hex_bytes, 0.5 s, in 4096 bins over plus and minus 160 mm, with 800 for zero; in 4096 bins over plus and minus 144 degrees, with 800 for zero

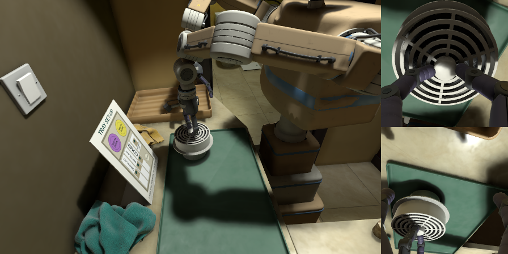R -22 443 798, 6 96 -26, 97 0 22, 124, tips 0 -71 146, 0 70 147. L -43 480 620, -1 100 1, -39 -1 92, 22, tips 0 21 144, 0 -18 145. Base. Camera 597, -6 60 80, 100 10 0

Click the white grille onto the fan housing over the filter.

8037F380580080080003F80080080080080080080D80074A800800800F03800800800800800800800800800
